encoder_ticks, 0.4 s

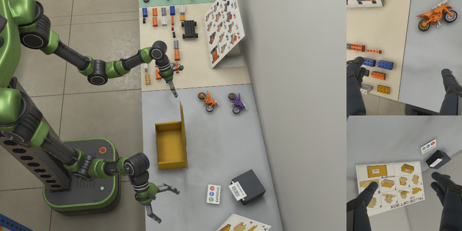R joints 21 20 116 -40 -106 -78, 579 -486 1037, 61 -25 -75, 57 79 20, 114, tips 0 -66 146, 12 65 147, -12 65 147. L joints -1 26 94 28 -102 95, 663 194 933, 29 22 -93, 3 -97 -22, 126, tips 0 87 138, 12 -86 139, -12 -86 139. Torso joints 598. Base. Camera 611 -850 2419, 2 49 -87, 100 -8 -3
2286,2274,3371,1592,846,1156,114,0,-66,146,12,65,147,-12,65,147,2040,2342,3120,2365,885,3124,126,0,87,138,12,-86,139,-12,-86,139,598,0,0,2048

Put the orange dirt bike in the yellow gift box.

2286,2274,3372,1592,846,1155,114,0,-66,146,12,65,147,-12,65,147,2119,2365,3023,2464,976,3299,126,0,87,138,12,-86,139,-12,-86,139,598,0,0,2048
